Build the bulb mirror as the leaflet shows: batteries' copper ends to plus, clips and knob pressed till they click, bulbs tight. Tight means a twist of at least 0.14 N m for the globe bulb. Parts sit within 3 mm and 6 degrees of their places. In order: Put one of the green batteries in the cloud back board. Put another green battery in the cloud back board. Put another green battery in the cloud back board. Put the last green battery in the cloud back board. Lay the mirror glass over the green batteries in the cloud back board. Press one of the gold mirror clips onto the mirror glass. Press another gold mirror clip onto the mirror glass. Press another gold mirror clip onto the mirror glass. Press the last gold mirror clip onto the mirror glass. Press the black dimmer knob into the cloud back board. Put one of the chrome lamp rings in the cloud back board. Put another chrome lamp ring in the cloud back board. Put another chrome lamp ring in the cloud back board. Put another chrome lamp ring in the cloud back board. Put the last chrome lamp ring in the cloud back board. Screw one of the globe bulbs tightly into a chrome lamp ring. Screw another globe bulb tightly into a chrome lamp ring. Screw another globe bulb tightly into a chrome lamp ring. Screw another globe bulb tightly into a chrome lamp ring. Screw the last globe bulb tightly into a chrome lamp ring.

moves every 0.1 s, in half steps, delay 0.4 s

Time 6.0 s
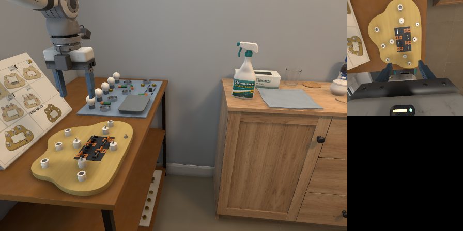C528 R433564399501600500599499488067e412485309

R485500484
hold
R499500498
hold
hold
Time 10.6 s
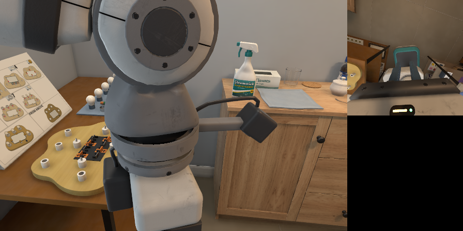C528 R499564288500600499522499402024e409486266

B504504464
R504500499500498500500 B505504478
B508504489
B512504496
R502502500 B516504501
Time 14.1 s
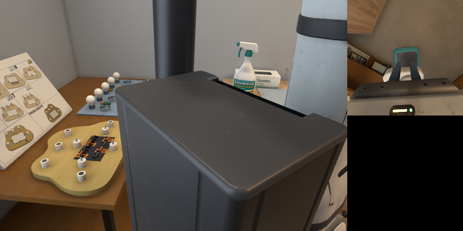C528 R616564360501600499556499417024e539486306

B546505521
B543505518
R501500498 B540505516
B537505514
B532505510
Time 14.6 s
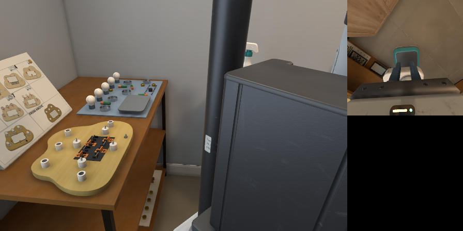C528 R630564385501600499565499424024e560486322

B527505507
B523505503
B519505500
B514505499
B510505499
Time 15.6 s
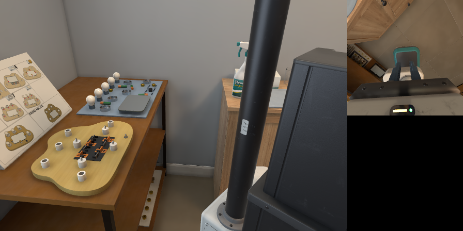C528 R643564409501600499572499431024e581486341

R497500501 B512506557
B516506569
B518506578
B520506586
R500500503 B521506590
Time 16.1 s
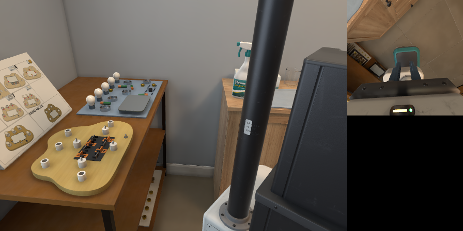C528 R641564415501600499576499435024e582486343

B521506592
B521507594
B521507589
B518505582
R501498494 B516507578
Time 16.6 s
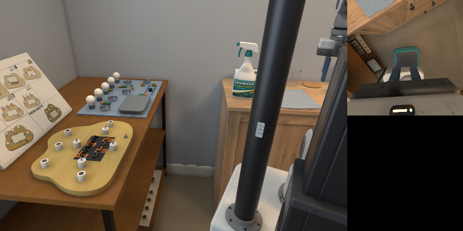C528 R626564436501600499590499456024e587486351

B513508567
B510507558
B508509544
R498502505 B504508528
B501508516
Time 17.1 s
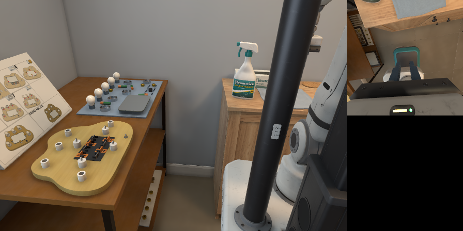C528 R605564454502600499598498482024e591486362

B501509514
R499500503 B503509521
R502500499 B506509533
B511509548
B514509560
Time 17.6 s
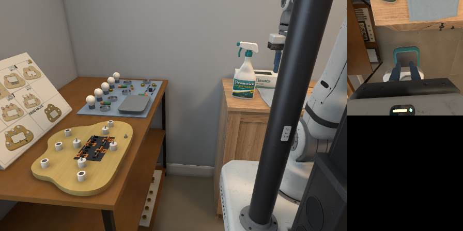C528 R597564458501600500600499492024e592486366

R498500501 B518509572
B520509581
B522509587
B522509590
B524510594
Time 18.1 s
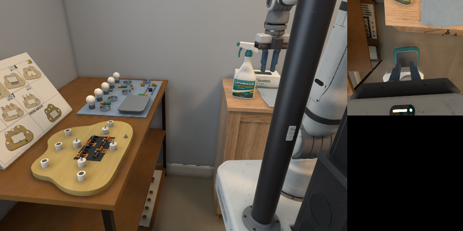C528 R585564463501600500600499505024e591486370

B523509592
B521508588
B522511583
B519509573
B515507563
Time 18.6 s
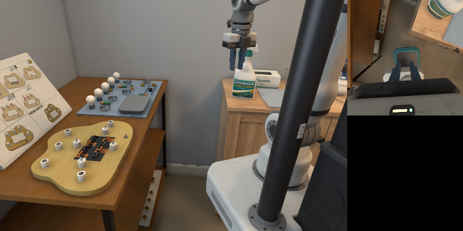C528 R557564469502600500595498532024e589486381

B514510550
B510510538
B507509526
R504498499
R499502502
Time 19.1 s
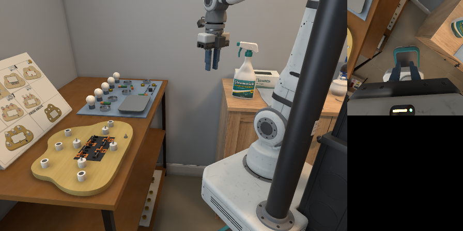C528 R533564466501600501584499554024e585486390

hold
hold
hold
hold
hold
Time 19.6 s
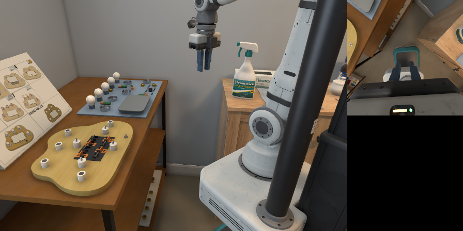C528 R528564466501600501581499559024e583486392

B500500500
B503500505
B510500517
B518500533
B527500547
R498500499 B534501563
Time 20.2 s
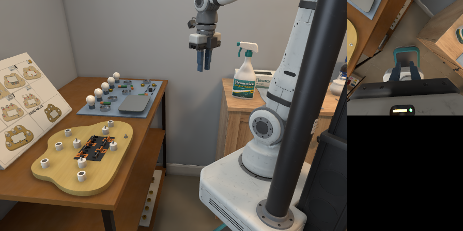C528 R528564466501600501581499559024e583486393

B540501577
B543500585
B544501595
B543502599
B539503598
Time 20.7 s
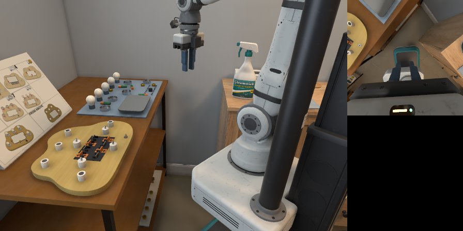C528 R510564466501600501573499568024e576486400

B535505589
B527505574
B517505554
B508508526
B502509513
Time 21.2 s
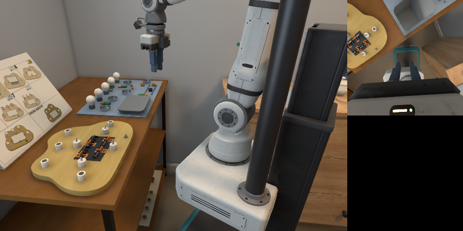C528 R481564463500600501554499584024e561486414

B503509522
B508509540
B512509556
B515509567
B516509574
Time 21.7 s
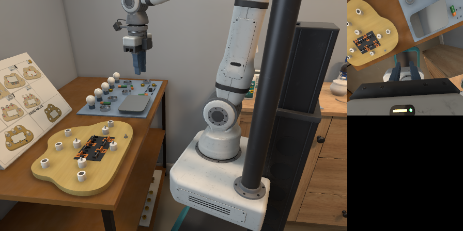C528 R469564457500600501543499590024e553486420

B515508571
B512507563
B510509551
B506509533
hold
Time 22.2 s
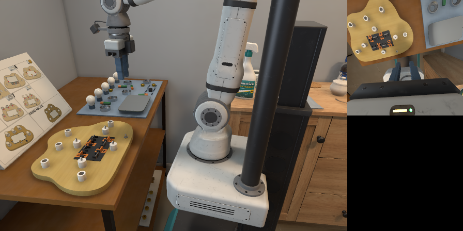C528 R455564441500600501524498597024e546486421

hold
R500500500
R502500504
hold
hold
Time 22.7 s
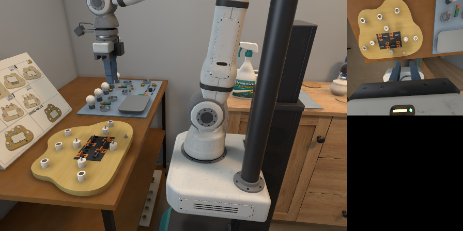C528 R449564432500600501513499599024e541486423

hold
hold
hold
R500504500 B500500500
R500516500e500516500
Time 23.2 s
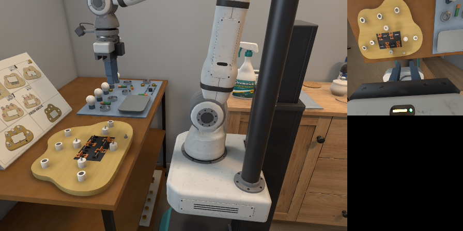C528 R450564433500600501513499599024e541486422

R500530500e500534500
R500540500e502544499
R500534500e500538500
R500522500e500524500
hold
hold
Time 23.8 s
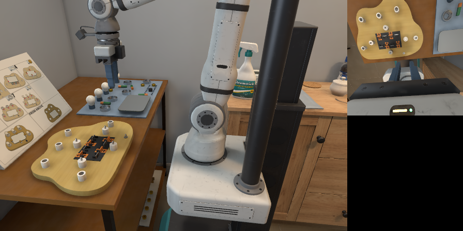C528 R450567433500600501513499599024e541489422

R500500504
R499500522501502502500
R495500545500504504500
R490500578501506508500
R485500604502506510500
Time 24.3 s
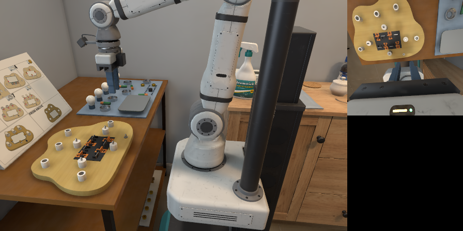C528 R450572433500600501513499599024e541494422

R484500622503508512500
R484498631504510514500
R484498637504510514500
R483498640504510514500
R481498640505510513500
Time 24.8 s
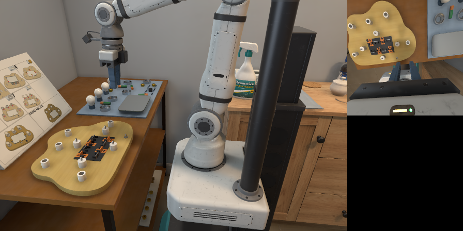C528 R448572447495600502516499599024e539494421

R482498638506510515500
R483498640506508515500
R483498640505508513500
R481498640505510513500
R482498638507510512500
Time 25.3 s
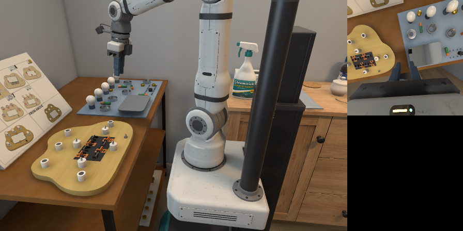C528 R444572481484599504525500597024e527493425

R485498628507510512500
R488498614505508511500
R488498585504506509500
R492498558
R495498528503502503500
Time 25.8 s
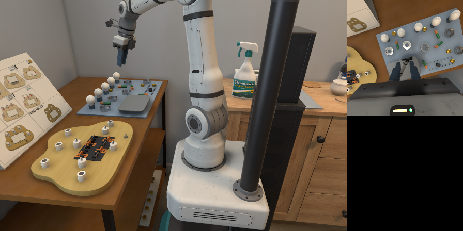C528 R440572516474596509532500595024e514496440

hold
hold
hold
hold
R492512486497498493500
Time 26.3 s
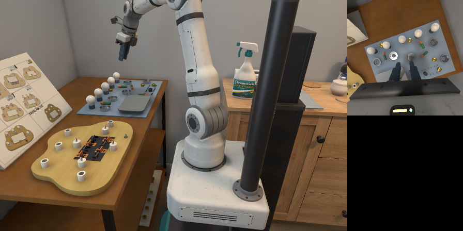C528 R437572535469594512536500593024e508499452

R481528471493494483500
R464550452490488472500
R456564438486484462500
R449574426485482454500
R446578423485482450500
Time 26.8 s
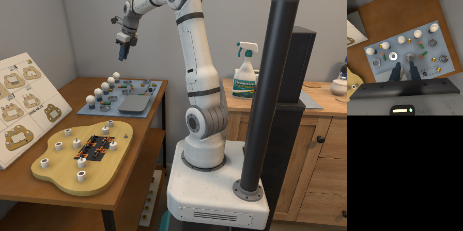C528 R437572534470595512536500593024e508500452

R446582423487482449500
R451584430489482453500
R466588451492488466500
R482588473497494482500
R496572491
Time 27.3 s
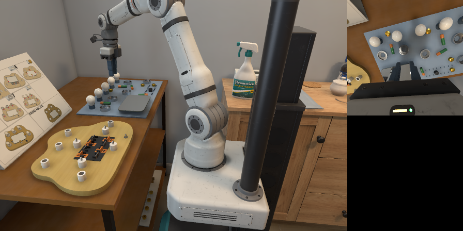C528 R426588519502600500524500597024e492506457

R498550496
R500524500
R500508500
hold
hold
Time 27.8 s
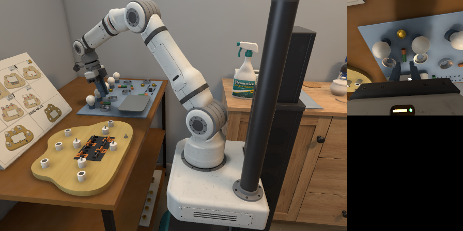C528 R418609508528596496515500599024e474518461

R497508499
R495518498500502500500
R495524498
R497520499500502500500
R502512499
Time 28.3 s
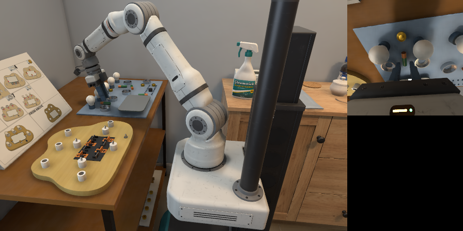C528 R418613508527596496515500599024e473518461

hold
hold
R500500500500500500476
hold
hold
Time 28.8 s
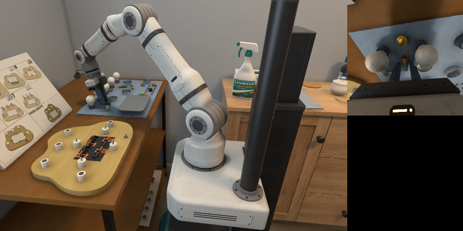C528 R418617507527596496516500599024e471520462

hold
hold
hold
R500478500
R500452500
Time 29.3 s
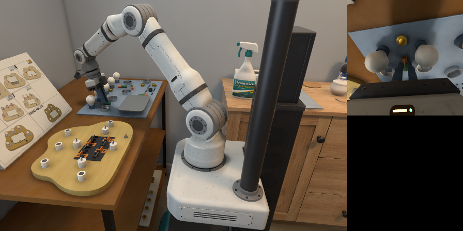C528 R418617507527596496516500599013e471520462

R501418493
R502404480
R508420438
R515454396499498498500
R518482368
R518494364
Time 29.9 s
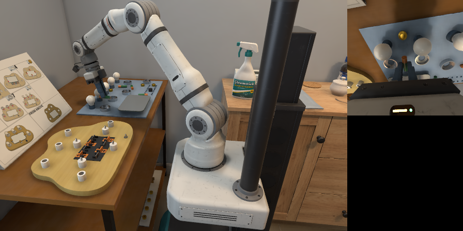C528 R418606507527596496516500599013e474518461

R519500361498500501500
R519500361498498501500
R519500361
R518500362
R518502362
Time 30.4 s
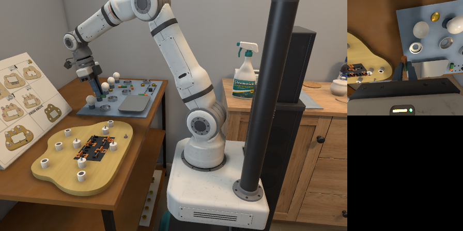C528 R421597479528596497515499599013e483507446

R518500362497498499500
R518500362
R518500362
R519500361
R517504367500498500500
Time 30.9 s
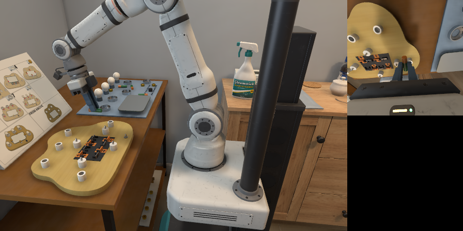C528 R426597444527596497514499599013e493500431

R514524390
R511546417
R505554455
R501546482
R499528498
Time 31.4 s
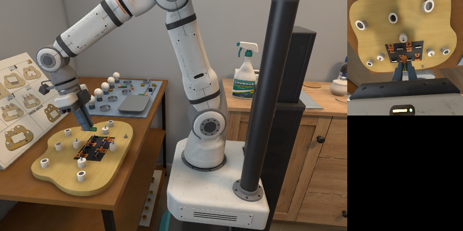C528 R431598410527596498512499599013e498498421

hold
hold
hold
R501502497
R500506496
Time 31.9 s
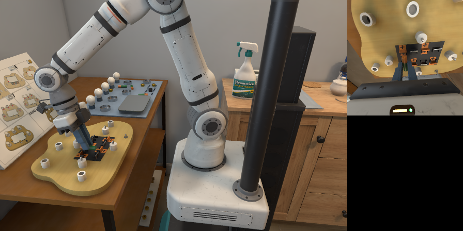C528 R432608402527596497512500599013e493500418

R500518496
R499528498
R500528500
R500522500
R500512500
hold
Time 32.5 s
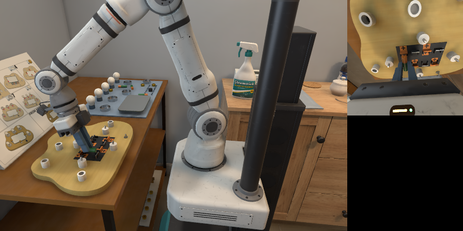C528 R432610401527596497512500599013e492500417

hold
R500500500
hold
hold
hold
R500500500500500500510
R500502500500500500507
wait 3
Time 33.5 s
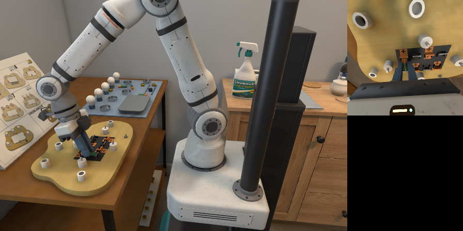C528 R432614401527596497512500599013e490501417

hold
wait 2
R500478500
R502454504
R502426519500498500500
R499418539500498500504
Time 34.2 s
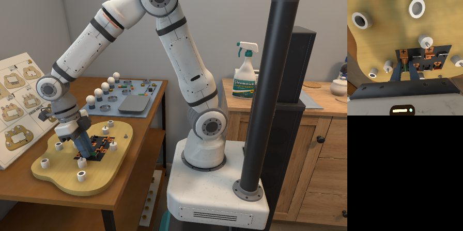C528 R432614401527596497512500599020e490501417

R497442580498498501500
R497476616498496501500
R496498639500496500500
R497502640503496501500
R497502640503494501500
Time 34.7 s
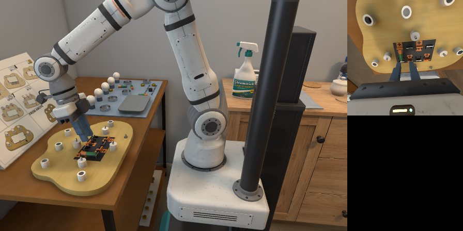C528 R432600406527596497511500599024e497498419

R497502640501494502500
R496502639501496502500
R497500640503496503500
R497500640503494503500
R497502640
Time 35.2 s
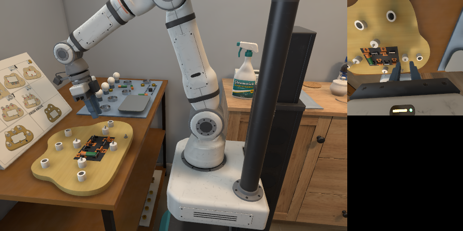C528 R431598441526596497507501600024e498498428

R497502640501496502500
R497502640501494502500
R495500641
R495502641503496501500
R496502643503494501500
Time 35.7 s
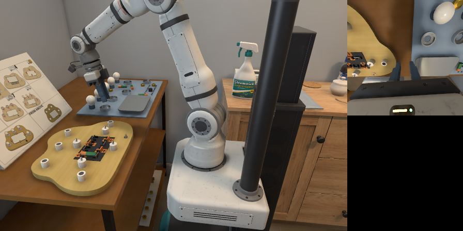C528 R430598476524597498504501600024e493501439

R496502643502494504500
R495502641
R495502641501496502500
R495502641503494501500
R496502643503494501500
